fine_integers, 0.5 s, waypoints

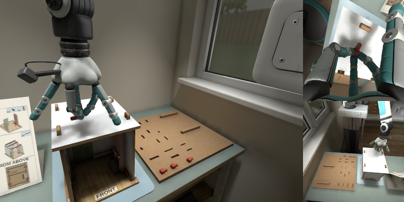R 473 369 283, 4 2 -100, 91 -41 3, 8, tips 0 -11 142, 100 -32 140, 10 13 145, -4 7 141, -96 -31 142. Base. Camera 74 374 469, 82 -43 -36, -45 -89 5
47264,36909,28318,26349,16970,671,767,0,-1052,14242,9972,-3194,14025,1038,1301,14490,-414,724,14111,-9617,-3143,14229,0,0,0

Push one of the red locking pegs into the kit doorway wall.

47559,39040,25764,25441,18313,796,0,100,-270,13810,9872,-3194,14026,-223,-445,13140,-75,874,14090,-9590,-3131,14247,3,28,-1
